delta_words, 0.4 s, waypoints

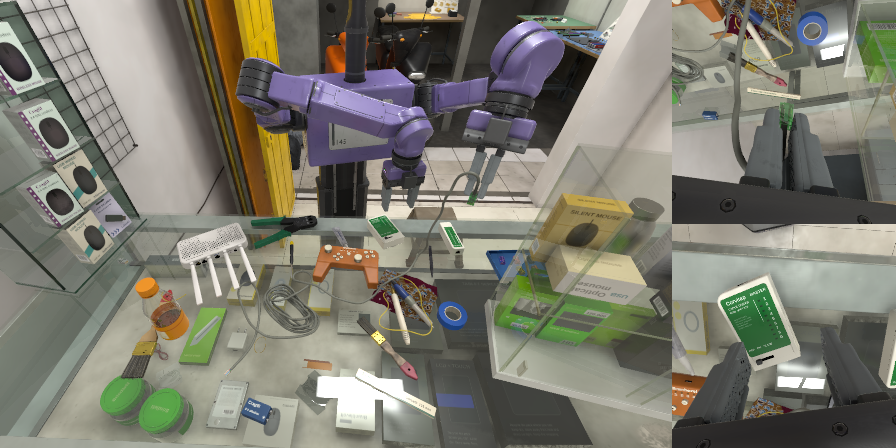R 161 505 641, -1 100 1, 98 1 21, 60. L 240 313 435, -22 90 -37, 87 0 -50, 10. Base. Camera 1608, 0 67 74, 100 1 0

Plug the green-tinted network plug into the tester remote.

R right 108 down 27 near 13 cw 5 tipright 1 L right 0 tipaway 0 close 10 B500500500
